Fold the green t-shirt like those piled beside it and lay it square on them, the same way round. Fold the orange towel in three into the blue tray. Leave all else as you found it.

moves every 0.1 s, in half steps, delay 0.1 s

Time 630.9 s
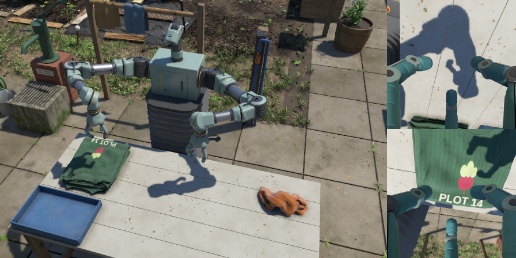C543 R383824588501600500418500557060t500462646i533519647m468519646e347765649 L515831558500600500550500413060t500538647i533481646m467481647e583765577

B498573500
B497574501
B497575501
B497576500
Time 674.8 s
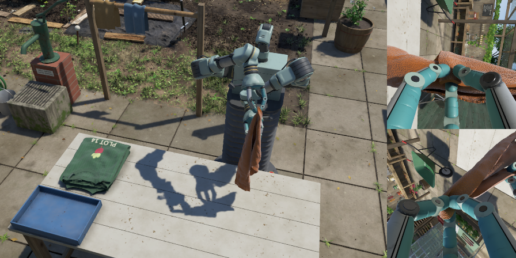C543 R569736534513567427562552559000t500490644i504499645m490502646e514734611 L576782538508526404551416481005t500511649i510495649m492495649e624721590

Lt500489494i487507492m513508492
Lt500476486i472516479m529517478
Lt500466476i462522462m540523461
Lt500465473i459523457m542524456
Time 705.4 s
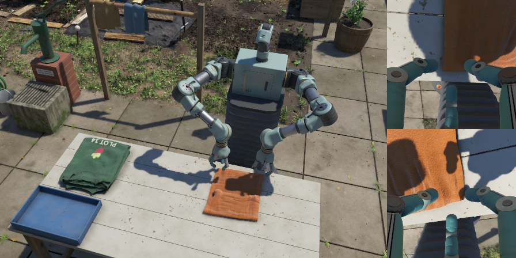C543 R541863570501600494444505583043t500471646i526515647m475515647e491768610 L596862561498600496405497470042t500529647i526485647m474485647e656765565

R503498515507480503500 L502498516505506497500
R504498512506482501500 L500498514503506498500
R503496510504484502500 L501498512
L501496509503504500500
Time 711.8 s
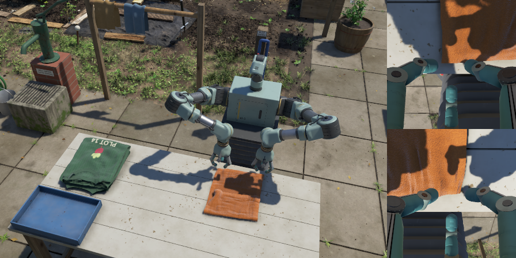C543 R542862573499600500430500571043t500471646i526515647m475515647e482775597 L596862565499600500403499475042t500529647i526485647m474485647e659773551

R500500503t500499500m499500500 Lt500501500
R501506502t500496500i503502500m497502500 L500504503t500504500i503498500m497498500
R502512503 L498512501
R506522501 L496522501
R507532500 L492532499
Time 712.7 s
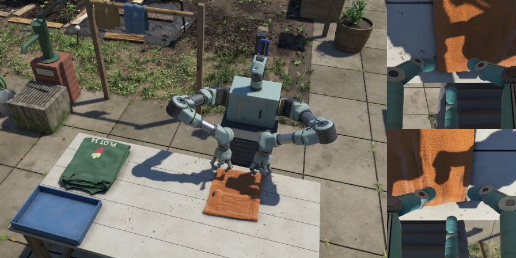C543 R543870573499600500430500571050t500467646i529517647m472517647e484779593 L594870564500600500403500475050t500533647i528484647m472484647e655778548

R507532500 L491534501
R504522499 L494524502
R503512500 L497512502
R501506502502500499500
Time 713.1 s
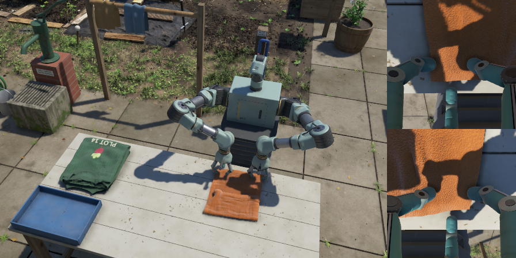C543 R544876572499600500430500571050t500467646i529517647m472517647e485784590 L593876564500600500403500475050t500533647i528483647m472484647e651783546

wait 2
R501498502
hold
Ri500499500 L501500502
R501500502 L501502502
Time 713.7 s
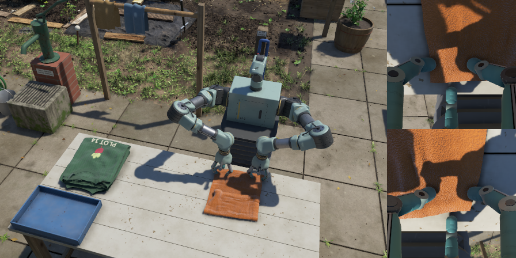C543 R544876572500600501430500571050t500467646i529517647m472517647e485785590 L593876564499600500403499475050t500533647i529483647m472484647e651783545

R501502502 L501504502i500500499
hold
L500504503
R500502503 L500502503
hold
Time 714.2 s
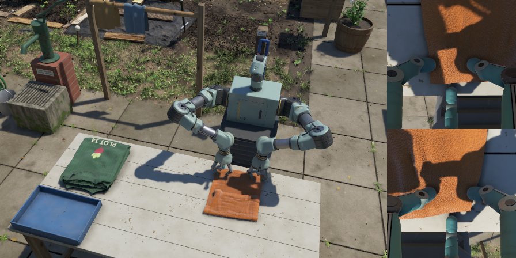C543 R544877572500600500430500571050t500467646i529517647m472517647e485785590 L593877564499600500403499475050t500533646i529483646m472484647e651783545

Rt500499501
Li500501501
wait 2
R501502502500500500500t500505500i496498500m505497500 Lt500496500i496502500m505503499
Rt500506500
Rt500506500i496498500m505497500 Lt500495500i496502500m505503500
Rt500506500i496498500m505497500 L501502502t500495500i496502500m504502500
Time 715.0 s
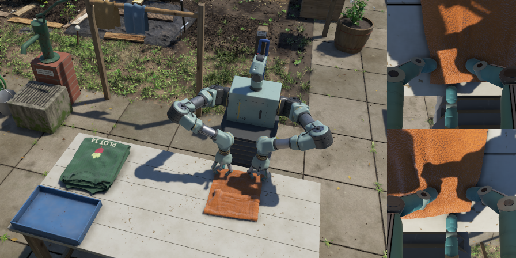C543 R545877572500600500430500571042t500471647i526515646m476514647e485785590 L593877564499600500403499475043t500530646i526485646m475486646e651783545

Rt500506500i496498500m505497500 Li497502500m504502500
Rt500506500i496498500m505497500 Lt500495500i497502500m504502500
Rt500506499i496498500m505497499 Lt500495500i497502500m504502500
Rt500506499i496498500m505497499 Lt500495500i497502500m504502500
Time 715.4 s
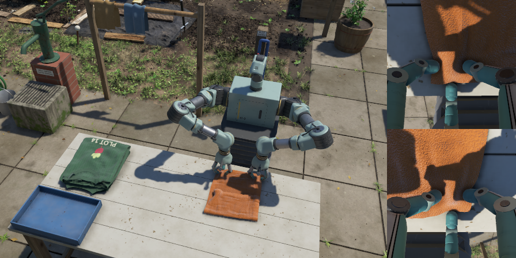C543 R545877572500600500430500571032t500477647i523513646m481512647e485785590 L593877564499600500403499475035t500526647i523486646m479488646e651783545

Rt500506499i496497500m505497499 Lt500494500i497502501m504502500
Rt500501500i496497500m504497500 Lt500500499i497502500m504502500
R498504504i496497500m503498500 L502504503500500497500t500500499i496502500m504503500
Ri496498500m504498500 Li496503500m504503500
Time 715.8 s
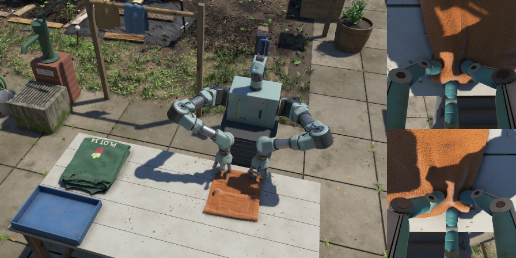C543 R545877572500600500430500571022t500479647i518510646m486508646e485785590 L592877564499600500403499475028t500525647i520488646m484491647e651783545

Ri496498500m504498500 L502502503m504503500
R500502503i496498500m504497500 Li496502500m504502500
Ri496498500m504497500 Li496502500m505502500
Ri496498500m504497500 Li496502500m505502500
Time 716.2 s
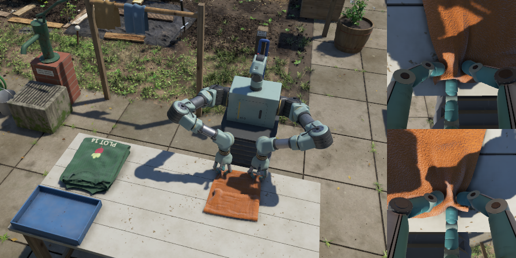C543 R545877572500600500430500571017t500479647i514508646m490506647e485785590 L592877564500600500403499475022t500525647i516491646m488493647e651783545

Ri496498500m505497500 Li496502500m505503500
Ri495498500m505497500 Li496502500m505503499
Ri495498500m506497499 Li496502500m505503499
R500504503i496499499m503498498 L501504502i496502500m506503499
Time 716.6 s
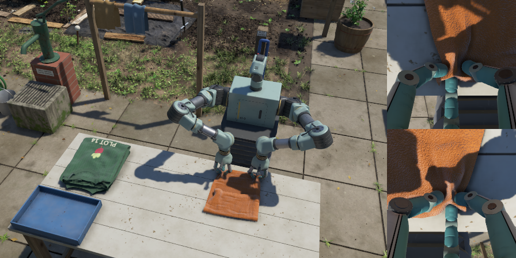C543 R545876572500600500430500571013t500479647i512506648m493504648e485785590 L593877564500600500403500475016t500525647i513493647m493496647e651783545

R500504503t500514494i482491489m518490488 Li495502500m506503499
Rt500526486i469483475m532482472 L501504502t500499500i499500500m507503499
R500502503t500534478i461480462m540479458 L501502502t500487495i484509490m518509488
Rt500531480i461481463m539480460 Lt500474488i470517476m532517472
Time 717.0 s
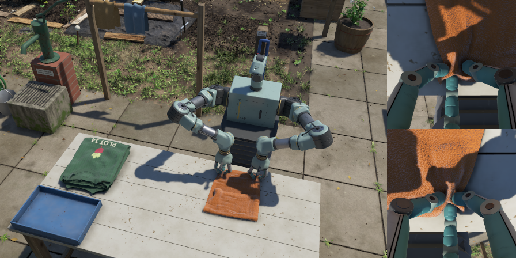C543 R545877572500600500430500571008t500482646i511503647m493502647e485785590 L593877564500600500403500475015t500525647i512494648m493497649e651783545

R500502503 Lt500468481i460520463m539521457
Lm538518459
L501502502
Lm538518460
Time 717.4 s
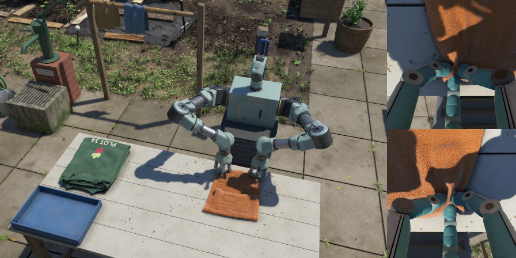C543 R545877572500600500430500571007t500484645i511503646m494501647e485785590 L593877564500600500403500475006t500517644i511498645m496502646e651783545

hold
Lt500474484
R500504503 L501502502
hold
hold
R500502503
hold
L501504502
hold
R500504503 L502502503
hold
hold
R500502503
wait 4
L501504502
hold
L501502502
hold
hold
R500504503
hold
hold
hold
R497498500498500501500 L502498499
R497490495 L499492496498500501500
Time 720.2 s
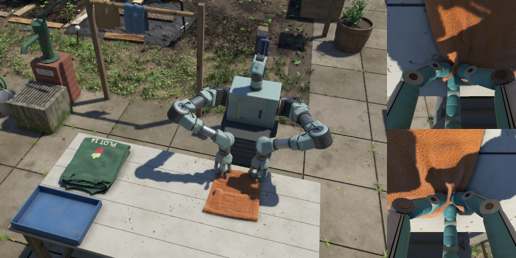C543 R545877572500600500430500571007t500484645i511503646m494501647e485785590 L593877564500600500403500475006t500517644i511498645m496502646e651784545

R495480486496500501500 L498480487496498501500
R493468480493500500500 L495468479493498500500
R493456473490500503500 L493454473491500501500
R491448470490500503500 L492448469490500503500
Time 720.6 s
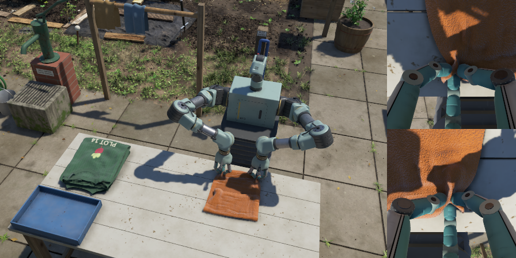C543 R544875570500600498430501571007t500484645i511502646m494501647e485783591 L592875562499600498403499474006t500517644i511498645m496502646e651782546

R490446465490500503500 L492444464490500503500
R491446463491500501500 L492446461490500503500
R489448461492500503500 L491448460
R491452463 L491452463496500501500
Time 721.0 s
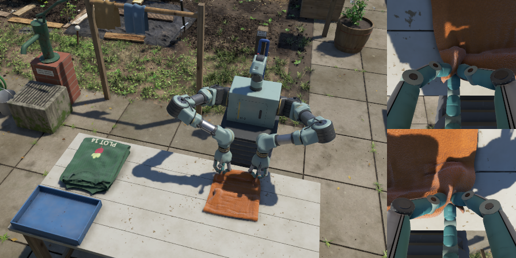C543 R542866564498600492430504571007t500484645i511502646m494501647e485778594 L590866556498600492403496475006t500517644i511498645m496502646e653776548

R491458463 L491456463
R492462464500500500500 L492460464
R490464465502500499500 L492462464502500499500
R490464465504500499500 L491462463504500499500
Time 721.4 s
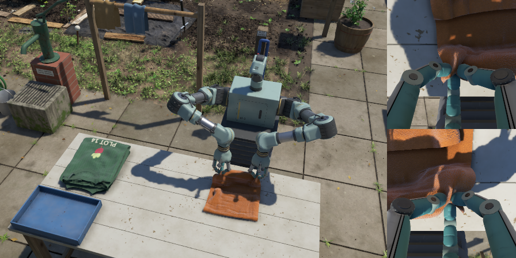C543 R541859558497600491430505571007t500484645i511502646m494501647e485774595 L589859549497600491403495475006t500517644i511498645m496502646e654772550

R491464463506500498500 L491464463506500498500
R491466463509500499500 L491466463508500497500
R491470460508500497500 L492470461508500497500
R489474461509500499500 L491474460509500499500
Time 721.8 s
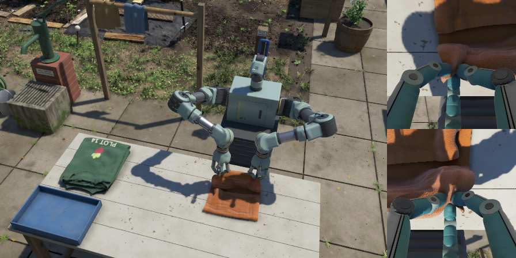C543 R539854551499600494430503571007t500484645i511502646m494501647e486773595 L587853543498600494403497475006t500517644i511498645m496502646e654770551

R491480463508500497500 L491480460509500499500
R491486463509500499500 L489486461509500499500
R491494463 L491494463508500497500
R491500463506500498500 L491500463506500498500
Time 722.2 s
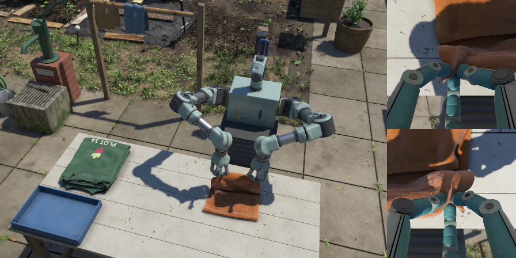C543 R537850545500600499430501571007t500484645i511502646m494501647e489773593 L585850536500600499403499474006t500517644i511498645m496502646e652771551

R491508463506500498500 L492510461506500498500
R491516463506500498500 L491516460506500498500
R489522461507500500500 L491522460508500497500
R491526463507500500500 L491526460508500497500
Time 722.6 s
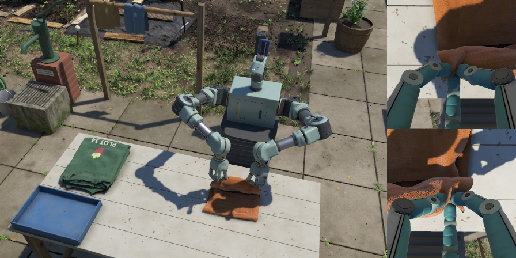C543 R536851538501600503430499571007t500484645i511502646m494501647e492775590 L583851529501600504403502475006t500517644i511498645m496502646e648773549

R491528463506500498500 L491530463506500498500
R492530464506500498500 L492532464506500498500
R492530464506500498500 L492532464504500499500
R490530465506500498500 L492530464504500499500
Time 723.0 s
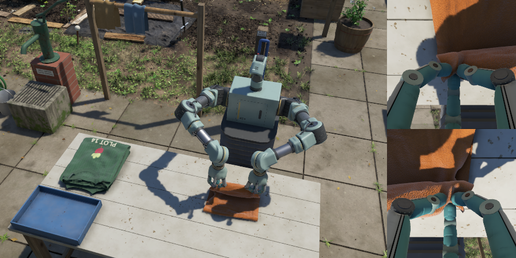C543 R534857531502600508430496571007t500484645i511502646m494501647e496782584 L581857522502600509403505475006t500517644i511498645m496502646e641780546

R490530465504500499500 L492532464504500499500
R489532464504500499500 L492532464504500499500
R491534463504500499500 L491536463504500499500
R489538461i462482464 L491538460504500499500
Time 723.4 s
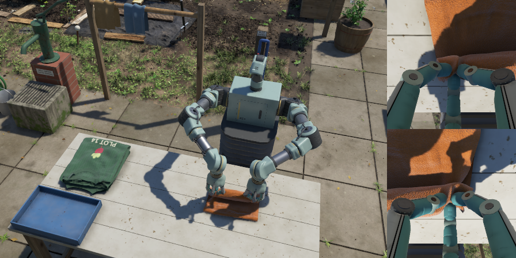C543 R532862525503599511430494571007t500484645i511502646m494501647e500786581 L580862517503599511403506475006t500517644i511498645m496502646e637784545

R491540463504500499500 L491540460503500498500
R489540464 L491540463503500498500
R491536467 L491538467
R492532471502500499500 L493534473502500499500
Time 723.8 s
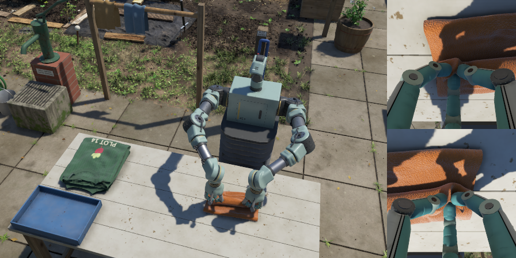C543 R530869519504599514430493571006t500484645i511502646m494501646e506794576 L578869509504599514403507475006t500517644i511498645m496502646e630791543

R495524479 L496524481
R496516488 L495516486
R497510495 L498508494500500500500
R497504500 L499504498
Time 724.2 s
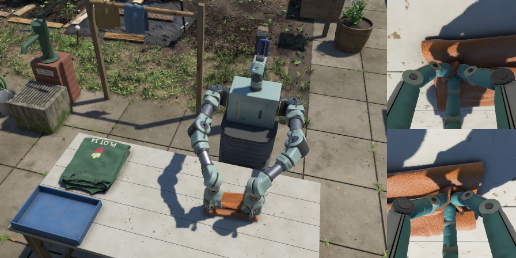C543 R529873514505599515430492571006t500484645i511502646m494500646e512801573 L577874505504599515404508475006t500517644i511498645m496502646e625797543

hold
hold
hold
R499500498497500502500t500525484i466485470m534483467 L499498498496500501500t500478487i465515471m534515467
R498498494491500504500t500508494i485496488m514495487 L498496494491500501500t500493495i484504488m513503487
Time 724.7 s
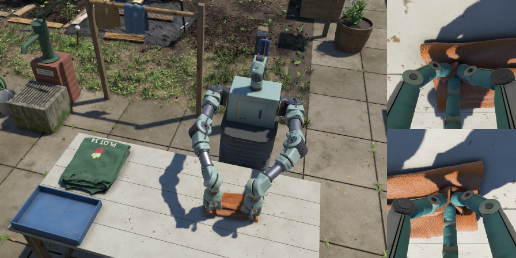C543 R529874514504599515430492571006t500484645i511502646m494500646e512801573 L577874505504599515403508475006t500517644i511498645m496502646e624798543

R497494490483500504500t500488500i510510499m486511499 L496492488483500504500t500512502i510489500m484487499
R496490488477500506500t500480502i520516502m475517501 L494488485477500506500t500519503i520484502m474481501
R498486487473500507500t500478503i523517503m473519502 L493484483473500507500t500522504i523484502m471480501
R501482487471498508500t500483502i520513502m482511502 L492482486470500506500t500512501i515491501m481488501
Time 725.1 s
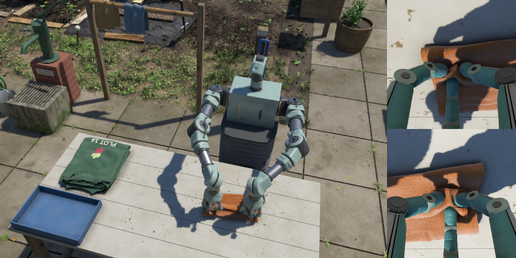C543 R528873511501600506430497571037t500470646i521512646m479512646e508798575 L576873502502600506403503475037t500530646i523487646m479489646e628795543

R500484490471500508500t500496500i510506500m494504500 L495484489470500506500t500503500i505497500m494496500
R499486491471500508500t500502500i501500500 L495486489471500508500t500499500
R499490491470500506500i497498500m501499500 L497488490471500508500t500498500
R497490492470500506500 L497490492471500508500
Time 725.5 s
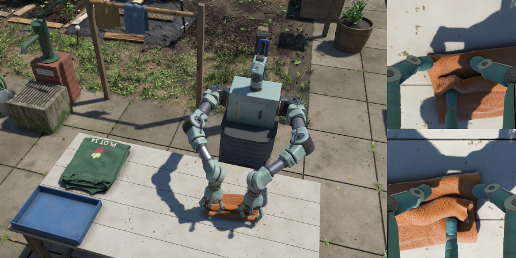C543 R528871509497600492430503571062t500462647i535521646m468519647e504794577 L575871499498600491403496475058t500537646i532481646m468481646e632792543

R499488491472500505500t500501500i498498500 L498488494473500507500
R498488494475500506500 L498490494476500507500
R499490491479498505500 L497490492479500505500
R497490490483498504500 L497490490483500504500e500494503
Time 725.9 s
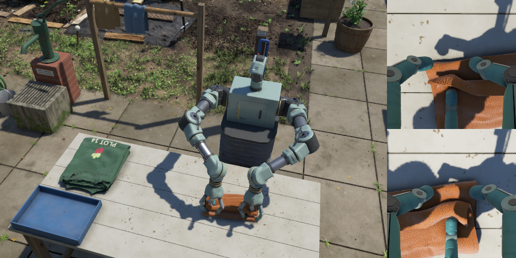C543 R527870506493597476429512570057t500464647i532518646m469518647e499791580 L574870497494597476404488476057t500536646i532482646m468481646e636789543

R497492485490500503500 L497490485488500504500
R496492483491500501500 L496492483492500503500
R494494482 L496494481
R494494482496500501500 L496494481496500501500
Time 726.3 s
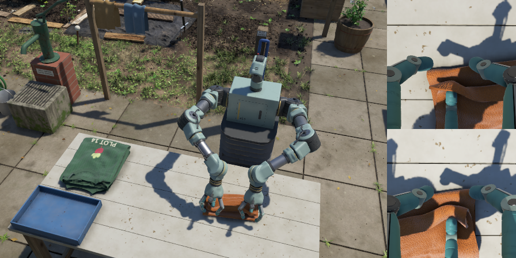C543 R527869503491595469429516568057t500464647i532518646m469518647e498790580 L573869494491595469404484477057t500536646i532482646m468481646e637787544

R494494482 L494496482
R496494481 L494494482
R496494481498500501500 L494494482497500500500
R494494482 L496492481
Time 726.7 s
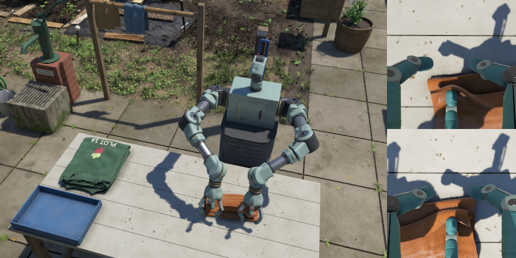C543 R526868500491594467429517568057t500464647i532518646m469518647e500791580 L572868491491594467404483477057t500536646i532482646m468481646e635788544

R496492483 L494492482
R496490483497500500500 L496492483498500501500
R497488485500500500500 L497488485501500502500
R495484486504500499500 L497482485504500499500
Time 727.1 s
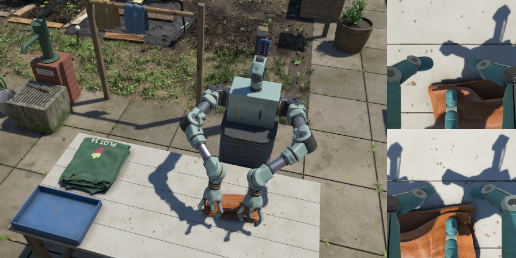C543 R525868496490594466429517568057t500464647i532518646m469518647e502793578 L571868487491594466404483478057t500536646i532482646m468481646e633790544

R496480488506500498500 L498478487506500498500
R499480491508500497500 L497480490508500497500
R499484496 L499486496506500498500
hold
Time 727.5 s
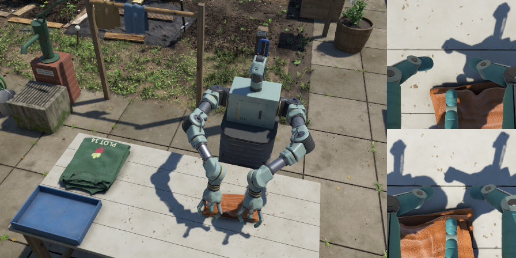C543 R524865494491595469429516568057t500464647i532518646m469518647e504793577 L571865485492595469404484477057t500536646i532482646m468481646e631790544

hold
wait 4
R501498504
hold
hold
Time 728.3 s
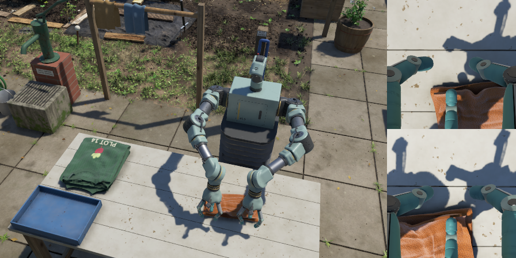C543 R524864493492595470429515568057t500464647i532518646m469518647e505793577 L570864484492595470404485477057t500536646i532482646m468481646e630790544

hold
R500496507500498500500t500493500i506504500m494503500 L502496506500502500500t500507500i506497500m494497500
R501494509503496500500 L501494509503504500500
R502492516504492499500m495503500 L503492515503506500500
R502490520506486498500 L507490520506508501500i502499500
R501490529507482495500 L511490529507512500500
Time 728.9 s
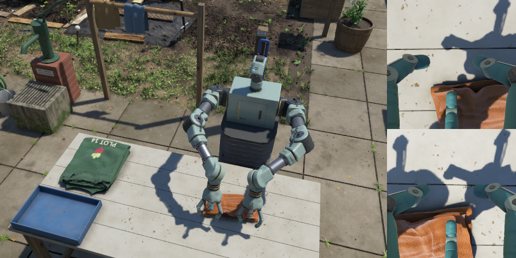C543 R524864494492595471427515567069t500457647i537521646m464521647e505793577 L571864485492595472404485478068t500542646i537479646m463479646e630790544

R500490534508478494500 L514490537510514500500
R498492543509474496500 L518490543511516502500
R496494550511472495500 L523494550511518502500
R494496553511468495500 L527498555513520501500
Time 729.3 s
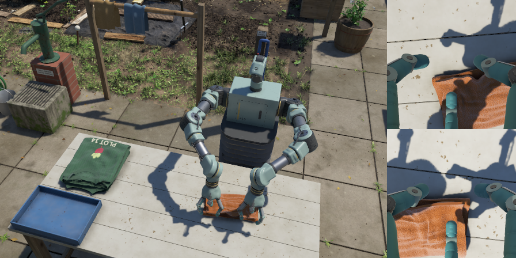C543 R524863499498597475420514559070t500457647i537522646m463521647e500791579 L573863490490597477402486485070t500543646i537479646m463479646e635788544

R492500557513468494500 L530502557513522501500
R492506557513466494500 L530506557514522502500
R490512556513466494500 L529510555514522502500
R490516551513468494500 L526514550514522502500
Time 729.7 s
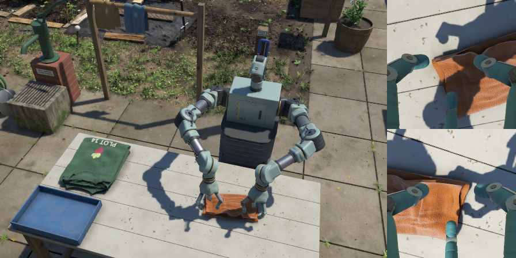C543 R524863508505598481411513544070t500457647i537522646m463521647e493790583 L577863499487598485401486496070t500543646i537479646m463479646e643787544

R491518546513470494500 L524518547514520500500
R493520539513472494500 L521520539513520501500
R496520532511472495500 L516520533513518501500
R497520524509476496500 L512520524510516500500
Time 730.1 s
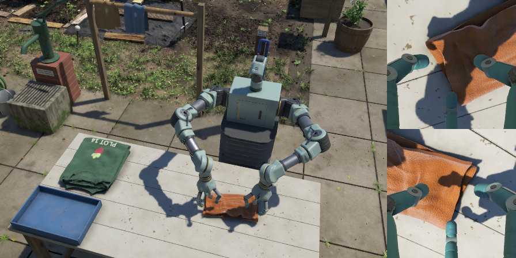C543 R522867517512599491405514527070t500457647i537522646m463521647e488793586 L582867507485599496401485508070t500543646i537479646m463479646e650789544

R500516517508480497500 L510518517508512501500
R499514513506486498500 L505514511506508501500
R501508509504490499500 L503508508504506499500
R501504504
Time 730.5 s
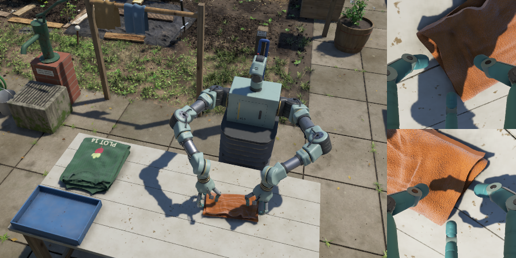C543 R522870519515599496403515517070t500457647i537522646m463521647e488794586 L583870510484599501402484513070t500543646i537479646m463479646e651791543

hold
R500498503
hold
hold
hold
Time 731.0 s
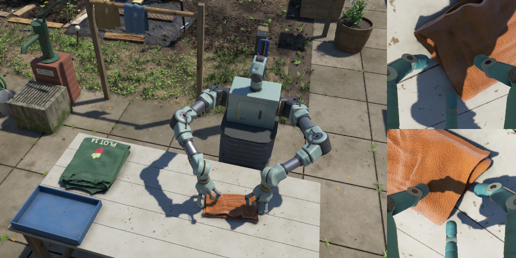C543 R522871520515599498402515515070t500457647i537522646m463521647e488795585 L583871510485599502402485515070t500543646i537479646m463479646e651791543

R500498503 L502500503
R500500503
R497504502 L504504502
R497506502 L506506501
R497510502 L506512501
R497514502 L506514501
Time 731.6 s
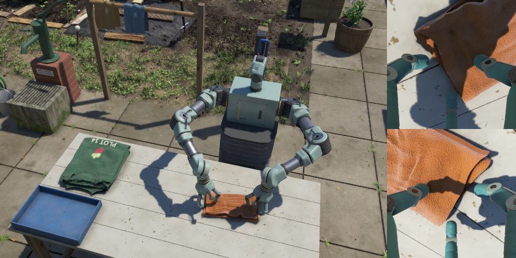C543 R522871520515599498402515515070t500457647i537522646m463521647e488796585 L584871510485599502402485515070t500543646i537479646m463479646e651792543

R498516501 L506516501
R500518503499500498500 L504516502
R500514503 L502514503
R500510503 L501512502
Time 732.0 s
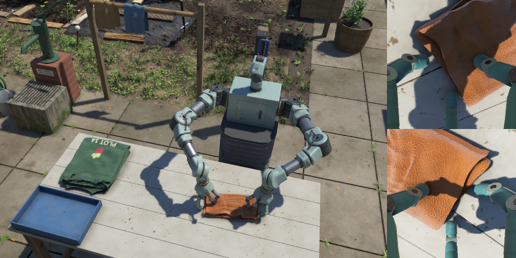C543 R521875520515599498402515515070t500457647i537522646m463521647e487798585 L584875510485599502402485515070t500543646i537479646m463479646e652794543

R500504503 L501506502498500501500
hold
hold
hold
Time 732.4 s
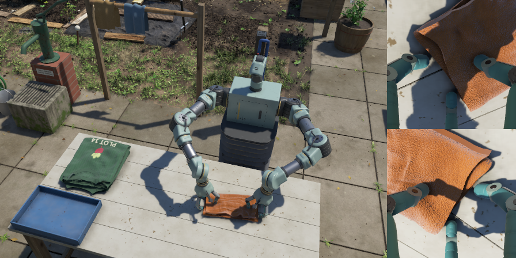C543 R521876520516599497402516515070t500457647i537522646m463521647e487798585 L585876510484599502402484515070t500543646i537479646m463479646e652795543

hold
R501500502 L500498503
R501502502 L500500503
R502504503 L500502503
R502506503 L500504503
R502508503
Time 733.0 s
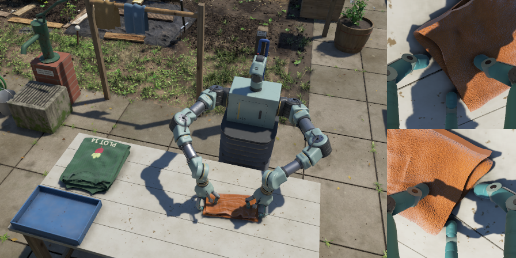C543 R521876519516599497402516515070t500457647i537522646m463521647e487799585 L584876510484599502402484515070t500543646i537479646m463479646e652795543

Lm500500501
R501506502t500500499
hold
Lt500501501
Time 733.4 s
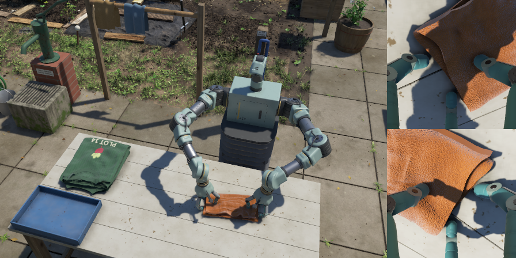C543 R521876520515599497402516515070t500457646i537522646m463521646e487799585 L584876510484599502402484515069t500543646i537479646m463479646e652795542

hold
Rm499500501
Rt500500501
Rt500501501i498499501m501499501 Lt500497500i498501501m502501501
R504506502t500504501i496498501m504498501 L497504502500500500500t500494499i496502500m504502500
R507506503500498500500t500505500i496498500m504498500 L494504502t500494499
R508506501501498502500t500505500i495497500 L492504503t500494500i495502500m504503500
